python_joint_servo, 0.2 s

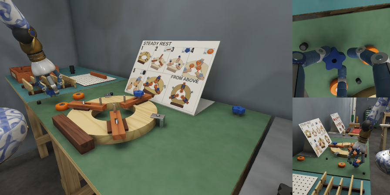R joints -48 14 -14 135 2 16 71, 379 214 59, 25 12 -96, 78 -61 13, 37, tips 0 -30 147, 19 10 145, -24 16 147. Torso joints 536. Base. Camera 188 -589 279, 66 67 -35, 71 -70 -1
arm.servo_j([-0.843, 0.237, -0.239, 2.355, 0.031, 0.275, 1.232])
arm.gripper.move(0.037)
arm.move_thumb(0.000, -0.030, 0.147)
arm.move_index(0.019, 0.010, 0.145)
arm.move_middle(-0.024, 0.016, 0.147)
torso.move(0.536)
base.move(0.000, 0.000, 0.000)

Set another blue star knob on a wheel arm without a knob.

arm.servo_j([-0.834, 0.109, -0.310, 2.364, -0.014, 0.402, 1.272])
arm.gripper.move(0.022)
arm.move_thumb(0.000, -0.026, 0.146)
arm.move_middle(-0.020, 0.010, 0.145)
